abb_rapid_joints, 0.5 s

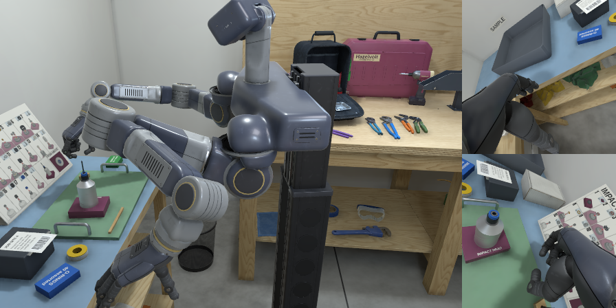R joints 55 86 -79 72 100 -66 -25, 588 -271 150, -3 5 -100, 77 64 1, 14, tips 18 27 106, 18 67 108, 7 44 74, -10 40 66, -21 39 60. L joints -1 110 84 125 -79 -104 -122, 296 406 183, 0 0 -100, -100 0 0, 96, tips 15 12 123, 21 -106 124, 4 -106 125, -13 -107 122, -28 -104 102. Torso joints 561. Base. Camera 180 924 699, -8 -90 -42, -100 9 1
T_ROB_R: MoveAbsJ [55.1,85.7,-78.7,72.4,100.4,-66.0,-24.7], vmax, fine, tool0;
T_ROB_R: g_MoveTo 13.7;
T_ROB_R: Set_thumb [17.9,26.6,106.4];
T_ROB_R: Set_index [17.7,66.8,107.6];
T_ROB_R: Set_middle [6.6,43.9,73.7];
T_ROB_R: Set_ring [-9.8,40.2,65.8];
T_ROB_R: Set_little [-21.0,38.7,59.9];
T_ROB_L: MoveAbsJ [-0.7,110.4,84.2,125.1,-79.1,-103.7,-122.3], vmax, fine, tool0;
T_ROB_L: g_MoveTo 96.0;
T_ROB_L: Set_thumb [15.1,12.0,123.1];
T_ROB_L: Set_index [21.1,-105.7,124.2];
T_ROB_L: Set_middle [4.0,-106.2,125.3];
T_ROB_L: Set_ring [-12.5,-106.9,121.5];
T_ROB_L: Set_little [-28.1,-104.4,102.2];
Set_torso [560.9];
Set_base [0.0,0.0,0.0];

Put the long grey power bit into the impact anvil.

T_ROB_R: MoveAbsJ [60.1,86.9,-86.2,74.5,86.4,-55.0,7.3], vmax, fine, tool0;
T_ROB_R: g_MoveTo 14.1;
T_ROB_R: Set_thumb [17.9,26.2,106.6];
T_ROB_R: Set_index [17.6,66.8,107.6];
T_ROB_R: Set_middle [6.6,43.9,73.8];
T_ROB_R: Set_ring [-9.9,40.1,65.2];
T_ROB_R: Set_little [-20.8,38.7,59.9];
T_ROB_L: MoveAbsJ [-0.8,110.4,84.1,125.1,-79.1,-103.7,-122.2], vmax, fine, tool0;
Set_base [-0.1,0.0,0.0];
